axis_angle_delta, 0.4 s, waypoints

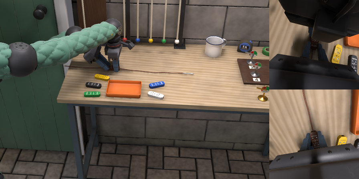R 854 332 13, 6 0 -100, -5 -100 -1, 24. L 807 335 17, 66 -2 -75, -4 -100 -1, 24. Camera 1040 -1053 975, -6 78 -62, 100 7 0

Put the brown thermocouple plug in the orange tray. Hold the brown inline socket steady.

right position: 0.0 0.0 0.0; rotation: -0.79 -0.57 -0.22 0.2; gripper: 0.0
left position: -0.8 0.2 0.0; rotation: -0.28 -0.91 0.29 0.9; gripper: 0.0
